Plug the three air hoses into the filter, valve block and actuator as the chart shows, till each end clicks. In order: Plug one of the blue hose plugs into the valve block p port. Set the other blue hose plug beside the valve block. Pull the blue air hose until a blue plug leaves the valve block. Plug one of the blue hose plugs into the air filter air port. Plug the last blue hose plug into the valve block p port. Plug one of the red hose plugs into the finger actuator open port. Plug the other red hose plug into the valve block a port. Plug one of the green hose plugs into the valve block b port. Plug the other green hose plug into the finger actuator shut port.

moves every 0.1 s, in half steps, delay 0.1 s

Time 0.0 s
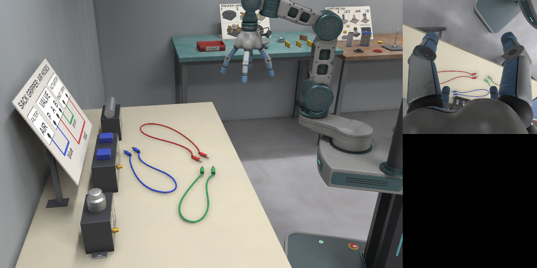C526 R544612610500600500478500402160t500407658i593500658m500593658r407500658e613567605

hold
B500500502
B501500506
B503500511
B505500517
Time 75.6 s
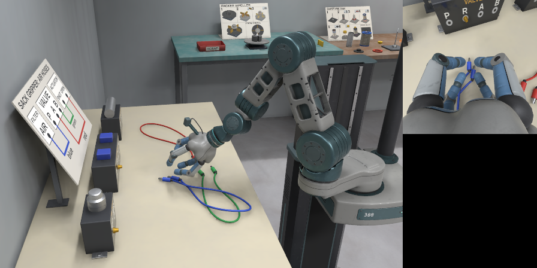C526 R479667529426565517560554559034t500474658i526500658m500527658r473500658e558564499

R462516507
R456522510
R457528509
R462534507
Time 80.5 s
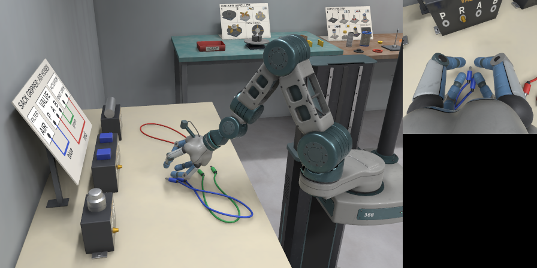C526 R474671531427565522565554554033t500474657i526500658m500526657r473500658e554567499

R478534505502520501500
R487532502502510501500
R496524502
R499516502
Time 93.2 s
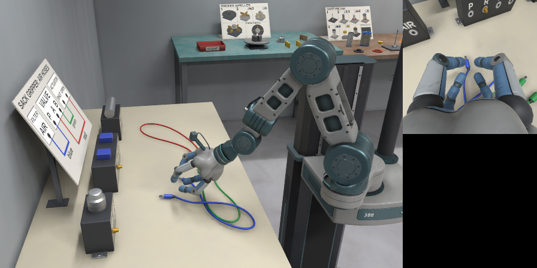C526 R485666506426564520562555556034t500474658i526500658m500527657r473500657e567563479

hold
hold
hold
R486504500500496500500
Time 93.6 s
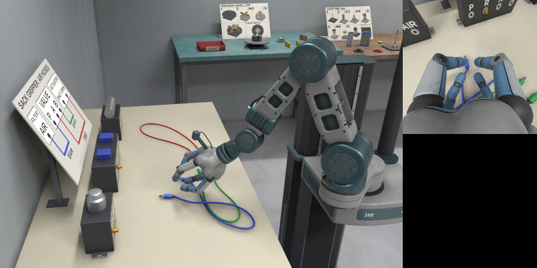C526 R485666506425564519561555557034t500474658i526500658m500527657r473500657e567563479

R473512502500492500500
R466518502501486498500
R464522501501480498500
R467526503500476500500
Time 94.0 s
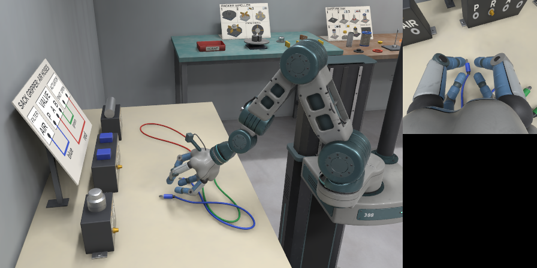C526 R480669506425564514557554562034t500474658i526500658m500527657r473500657e563565483

R471528505500476500500
R479528503500484500500
R488526500
R497520498500498500500
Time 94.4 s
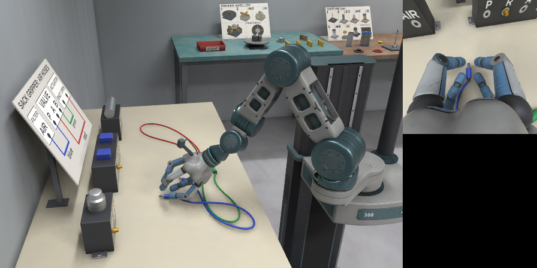C526 R474676507424564504549554569034t500474658i526500658m500527657r473500657e554571493

R500514500t500506500i495500500m500495500r504500501
R502512501
R500510500t500506499i495500500m500495500r504500500
Rt500506499i495500500m500495500r505500500
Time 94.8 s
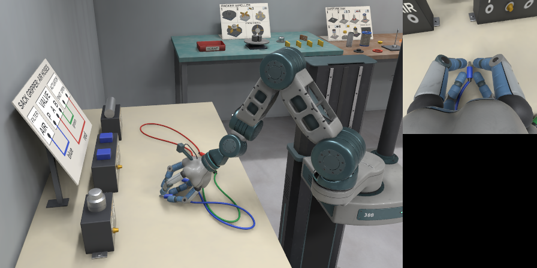C526 R474678507424565503548554569025t500479658i522500658m500523657r477500657e553572494

R500502500t500506500i495500500m500501500r499500500
Ri495500500m500501500r499500500
Rt500505500i495500500
Rt500505500i495500500
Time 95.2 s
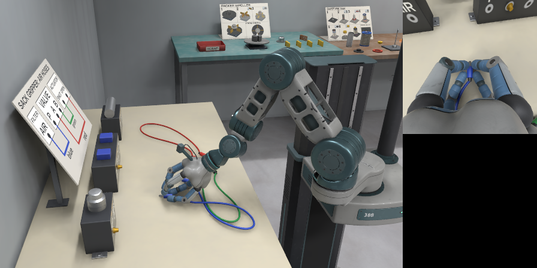C526 R474679507424564503548554569017t500486658i516500658m500522657r478500657e552573494

Rt500505500i495500500
Rt500505500i494500500
Rt500505500i494500500
Ri493500499
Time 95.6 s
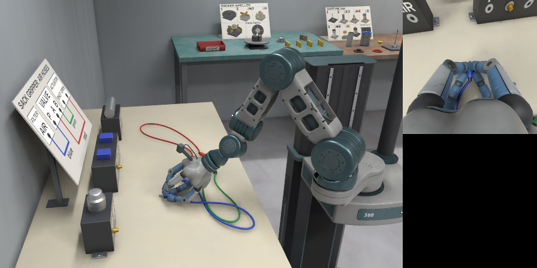C526 R474679507424564503548554569012t500491659i512500659m500522657r478500657e552573494

Rt500504498i495500497m500497499r502500499
Rt500509494i486500491m500488495r511500495
Rt500516490i476500484m500478489r521500489
Rt500520486i469500478m500472483r528500483
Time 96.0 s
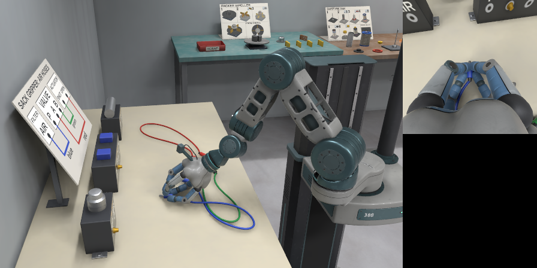C526 R474679507424565503549554569007t500493657i511500658m500519656r480500656e552573494

Rt500519487i470500479m500474484r527500484
Rt500518488
hold
hold
R500492500
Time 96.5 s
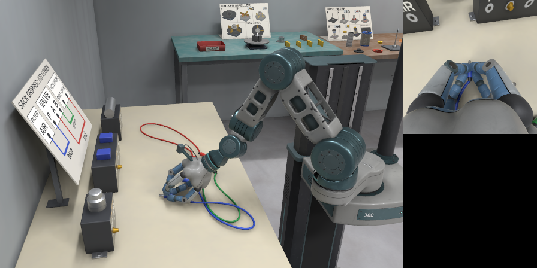C526 R474679507424565503548554569005t500494656i510500658m500518656r481500656e552573494

R500482500
R500472500
R501462498
R500446493500498500500
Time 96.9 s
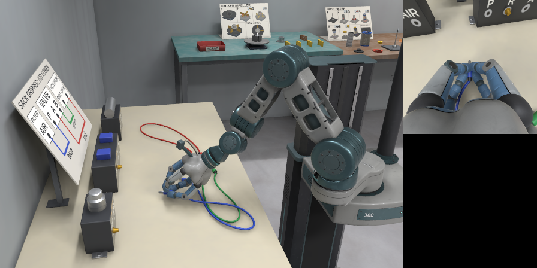C526 R474673506424564503548554569005t500494656i510500658m500518656r481500656e556569492

R498438480499496502500
R491440447500492504500
R480450415500486504500
R466478399500484504500
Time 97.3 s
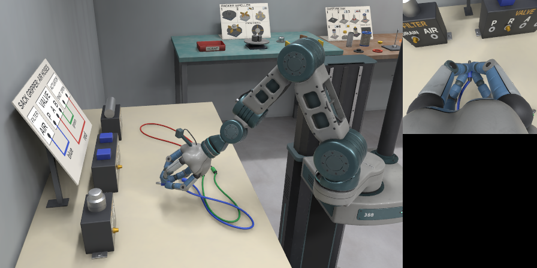C526 R472661496422563498543555572005t500494656i510500658m500518656r481500656e563564482

R452506399500484507500
R436530410499484506500
R426540426500486504500
R434538452
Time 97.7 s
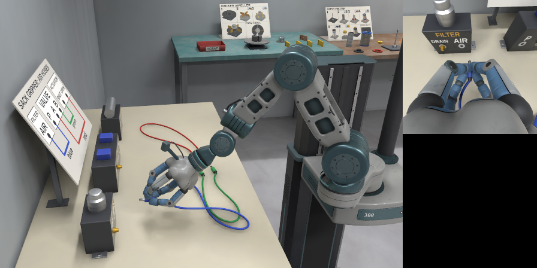C526 R459665477421560489533557576005t500494656i510500658m500518656r481500656e553570477

R451528477
R474514493499498502500
hold
hold
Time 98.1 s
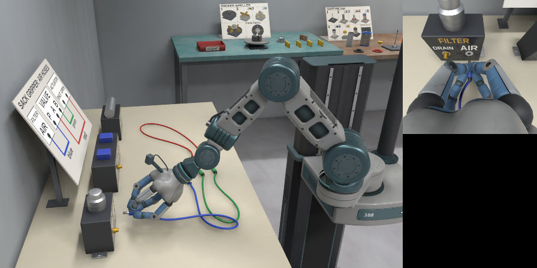C526 R452669473420559488531557576005t500494656i510500658m500518656r481500656e547574477

hold
R486500496502502489500
R474500493504504482500
R474498493504504486500
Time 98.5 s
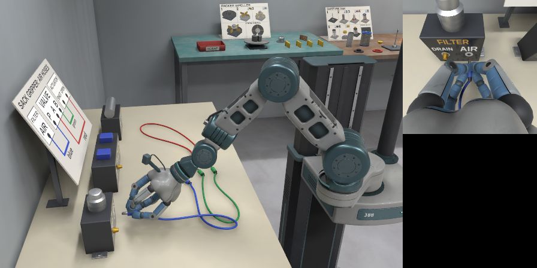C526 R449669473424565489535554576005t500494656i510500658m500518656r481500656e546574475

R482498496
R485498498
R483498497
R480500497
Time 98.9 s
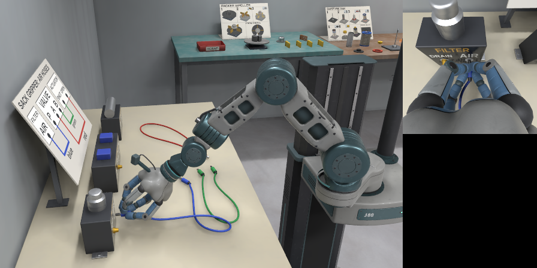C526 R445669472426566491537553576005t500494656i510500658m500518656r481500656e545575474

R482498498
R482496498
R500500500500500500500
hold
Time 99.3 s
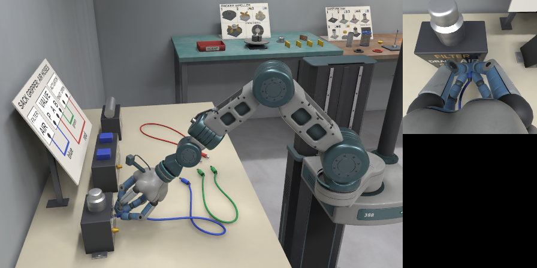C526 R443669472426567491538552577005t500494656i510500658m500518656r481500656e543576474

hold
hold
hold
R497500501
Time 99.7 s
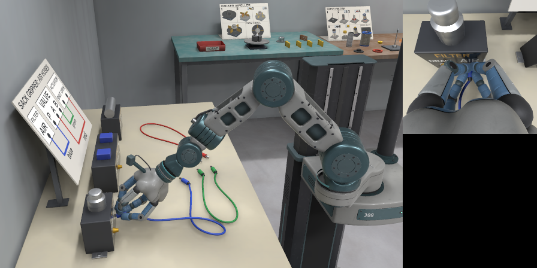C526 R443669472426567491537552577005t500494656i510500658m500518656r481500656e543576474

R491498499
hold
hold
hold
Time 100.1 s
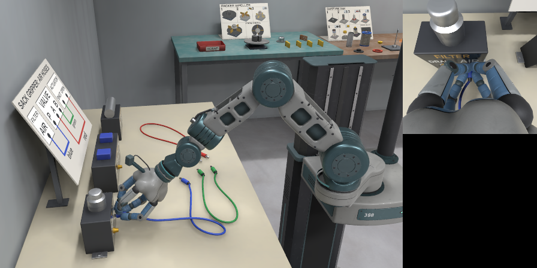C526 R443669472427567491538552577005t500494656i510500658m500518656r481500656e543576474

R497498501t500516490i473500481m500476486r524500486
R500500500t500505495i485500489m500486492r515500492
R502500501t500489500i504500497m500499499r502500499
R506500501498500503500t500482501i514500500m500506502r495500502
R515504502496498518500m500506502r495500502
R524508503494498536500t500500501i501500502m500503501r497500501
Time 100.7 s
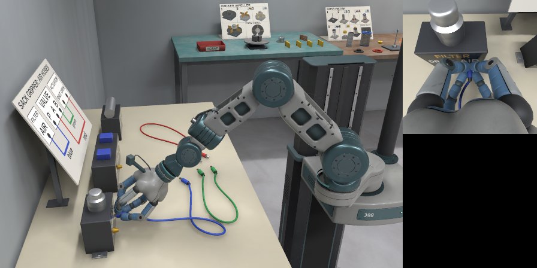C526 R443669472424565490536554576021t500481657i518500656m500522657r478500657e544576475

R527510505493498545500t500508498i491500497m500493497r507500497
R525508506494498543500t500515494i479500491m500482491r518500491
R515504507496500528500t500517491i474500484m500473485r526500485
R505502503t500498503i504500503m500505502r500500502
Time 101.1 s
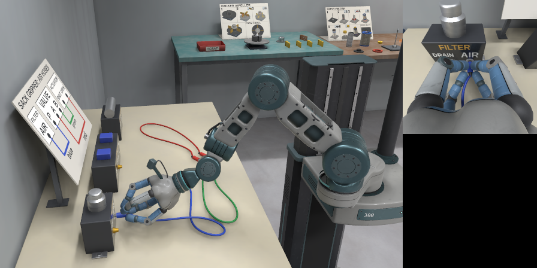C526 R448671473409540487518565574009t500489654i509500653m500516655r483500655e541583481

R500500500t500498502i501500501m500498500r502500500
Rt500506497i489500494m500486493r514500493
R493500500t500516490i476500484m500473484r527500483
R489498498r526500484
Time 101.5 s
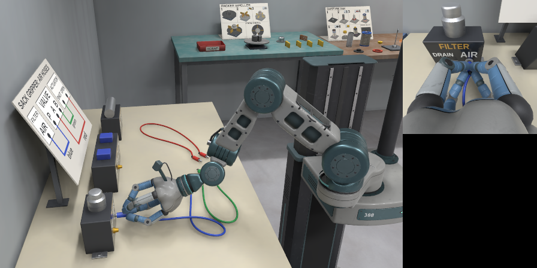C526 R448671473409538487516565574008t500489655i508500653m500516655r484500655e540584482

R483496497499500502500i480500487m500476486r524500486
R477496495m500477486r523500486
R474498496
R474496496
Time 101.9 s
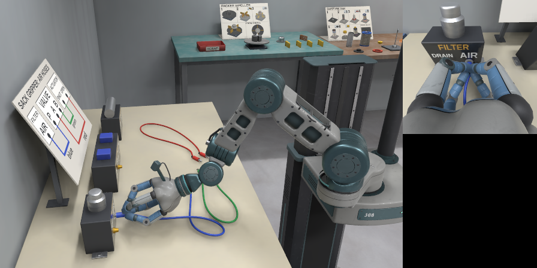C526 R447671472409539486517565574006t500490654i507500653m500515654r485500654e539584481

R478498498
Rt500512492i481500487
R491498499t500506496i490500493m500485492r515500492
R500496500t500494501i506500501m500500499r500500499
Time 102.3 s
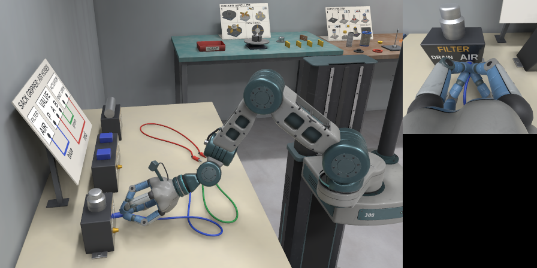C526 R446671472409539486517565574006t500489654i507500653m500515654r485500654e539584481

R504498500t500485503i518500504m500510503r490500503
R504500500t500486503i518500504m500512503r489500503
Rm500512502r490500502
R503500502m500506502r492500502
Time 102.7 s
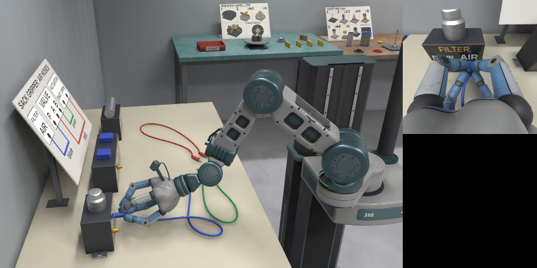C526 R446670472408538486516566574029t500476657i522500656m500524657r476500657e540584481

Rm500501500
hold
hold
R504490500
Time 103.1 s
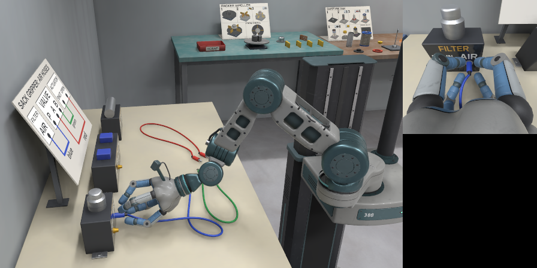C526 R447670472408538486516566574034t500474657i526500657m500527657r470500658e540584482

R509480501r501500499
R516464501
R523456505r502500499
R536460513501502498500r503500499
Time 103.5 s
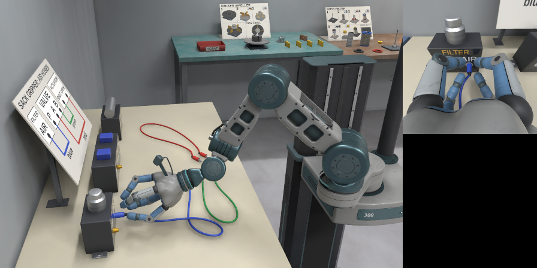C526 R450664473408538487516566574034t500474657i526500657m500527657r471500658e545578481

R552470526500506496500
R566476546500516493500r502500500
R577480565501524491500
R580486576501530487500
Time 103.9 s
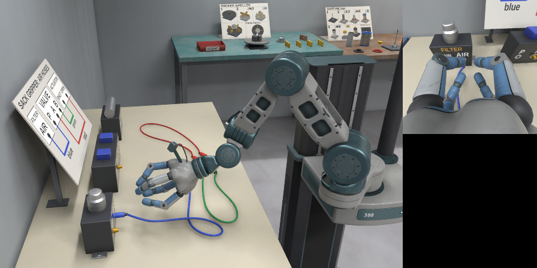C526 R463658483409542496527564572034t500474657i526500657m500527657r473500657e557569480

R577494581501534484500
R572498585499536483500
R571502587497538482500e560478471
R570506588496540481500e556486471
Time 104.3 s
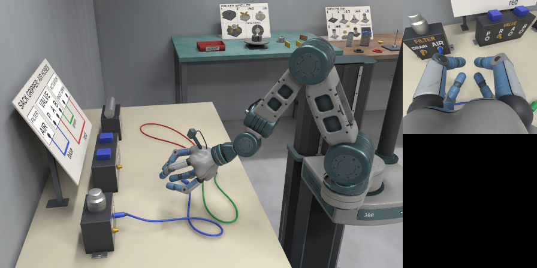C526 R477657498415551515548561563034t500474657i526500657m500527657r473500657e566563478

R570510588494538482500e537490486
R566518591495536485500e520496503
R559528586497532486500e508502510
R544534562497520489500e496510518
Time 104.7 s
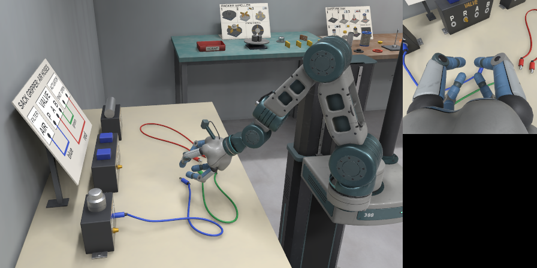C526 R494661519430562535571556544034t500474657i526500657m500527657r473500657e575562476

R526534537499512494500e488514519
R512524519e490512513
Re495504504
hold
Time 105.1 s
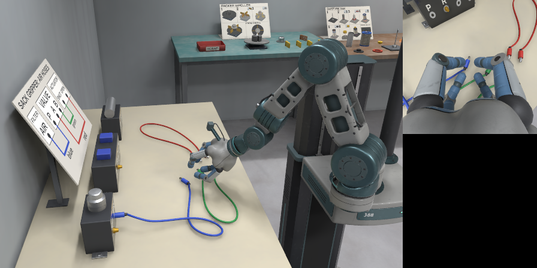C526 R498666524433563538574555540034t500474657i526500657m500527657r473500657e573564479

hold
R485508505500506500500
R470516507500512500500
R462522507498522499500
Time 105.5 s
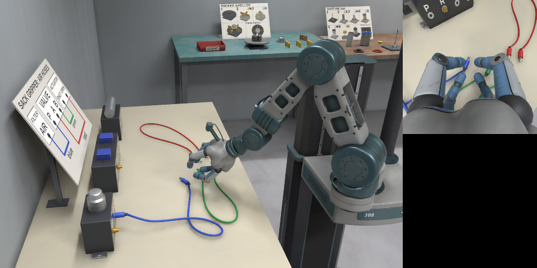C526 R494668526435564541576554536034t500474657i526500657m500527657r473500657e570565479

R466522505498532499500
R470522503501536498500
R473524502501534498500
R479526503502524501500
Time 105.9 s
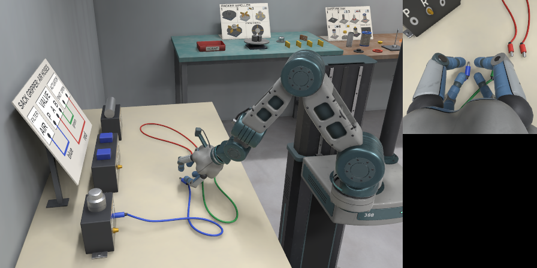C526 R488673527446565554582554517034t500474657i526500657m500527657r473500657e558572473

R487526502502512501500
R496522500
R498516499t500505500i496500500m500495500r505500500
R500512500
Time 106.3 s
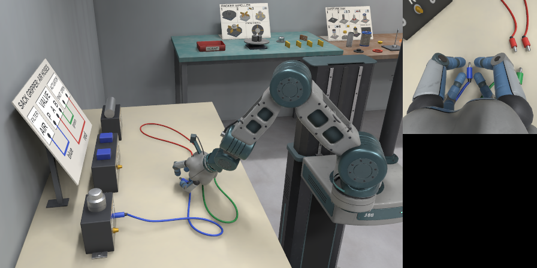C526 R486678528449564558583554513032t500475657i526500657m500526657r474500658e553576472

R500510500t500505500i496500500r505500500
R500508500t500505500i496500500m500496500r504500500
Rt500505500i496500500m500502500r499500500
Rt500505500i496500500r498500500
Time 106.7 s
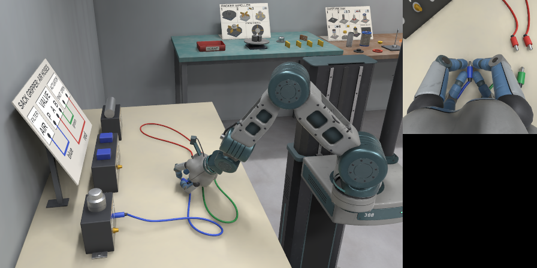C526 R486678527449564558583554513020t500482657i521500657m500521657r479500657e553577472

Rt500505500i496500500
Rt500505500i496500500m500502501
Rt500505500i496500500m500503501
Rt500505500i496500500
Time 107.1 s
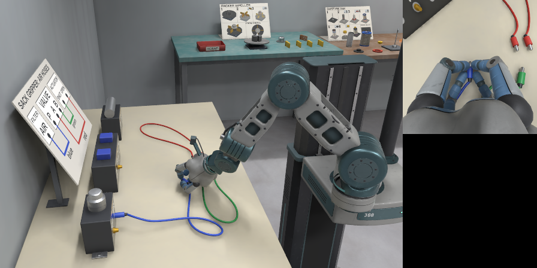C526 R486678528449564558583554513014t500488657i516500657m500521656r479500656e553577473

Rt500505500i496500500
Rt500505500i496500500
Rt500506500i495500500
Rt500506500i494500500
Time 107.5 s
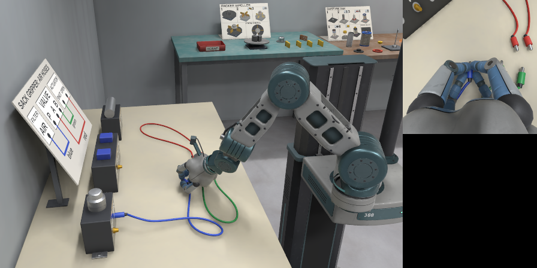C526 R486678528449564558583554513010t500492658i514500658m500521656r479500656e553577473

Rt500506499i493500499
Ri492500498
Ri490500498
hold
Ri489500497
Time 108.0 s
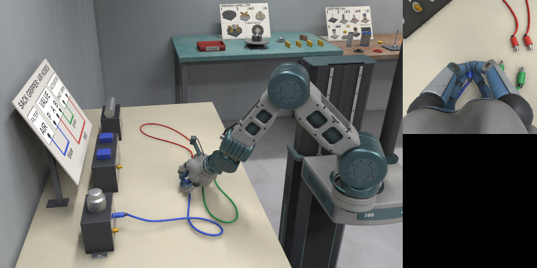C526 R486678528449564558583554513009t500493660i512500661m500521656r479500656e553577473

Rt500513493i483500490m500492497r509500496
Rt500520488i472500481m500481491r520500490
Rt500526483i464500473m500473485r528500484
hold
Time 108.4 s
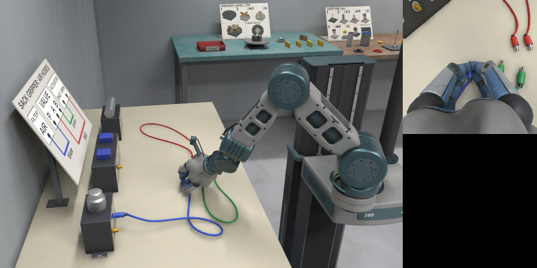C526 R486679527449564558583554513005t500495659i511500660m500519655r482500656e553577473

Rt500524484i465500475r525500485
hold
hold
R500494500
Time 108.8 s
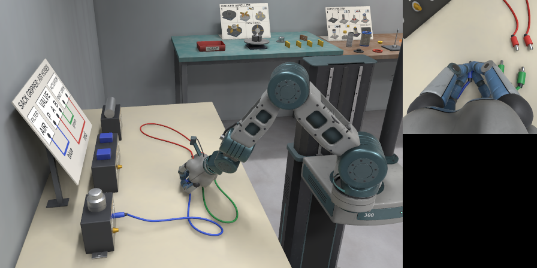C526 R486679528449564558583554513005t500495659i511500660m500519655r482500655e553577473

R500484500
R500470500t500521487i468500478m500478488r521500488
R502462501498500499500t500517489i473500482m500483491r516500491
R499448502491500492500
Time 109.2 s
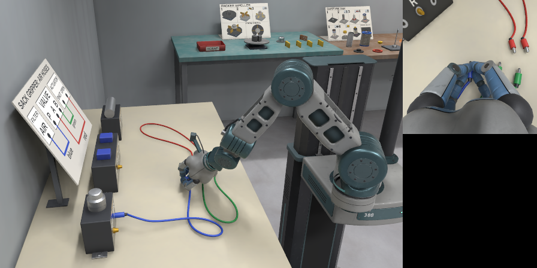C526 R486673527449564557583554513005t500496659i511500660m500520656r482500655e556573472

R493440503479500480500
R485434505461496464500t500519488i470500480m500480489r519500489
R480434506448490451500t500521487i467500478m500477487r522500487
R474438507443482443500t500523485i465500475m500475485r525500485
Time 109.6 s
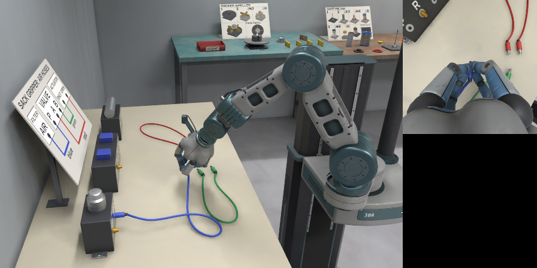C526 R484661527466586538593535504005t500496658i511500660m500520656r482500655e561565477

R468448506446472443500
R455456505462452455500
R440466505479434473500
R432484500491424488500
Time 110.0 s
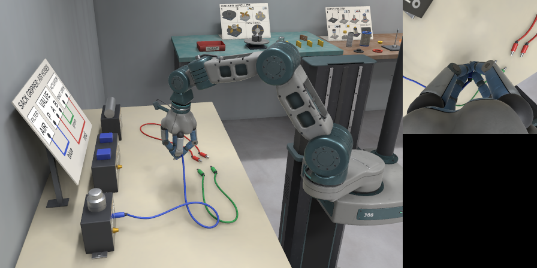C526 R476652527491599506595507529004t500496658i511500660m500519656r483500655e545570493

R427506499497422498500
R428524498500430519500
R433534498501442540500m500487492r518500488
R447538495499458563500
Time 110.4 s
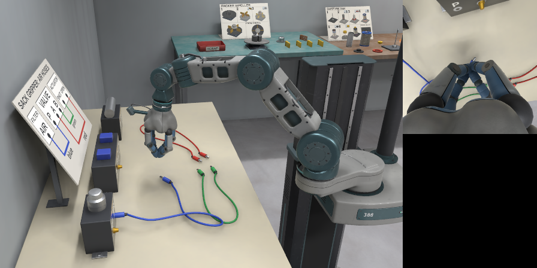C526 R460656527479598500568515572000t500496658i511500660m500509651r488500653e539575500

R454542495492474577500t500519485
R457544494489488582500t500518486
R457546494488496580500
R463546496491502560500
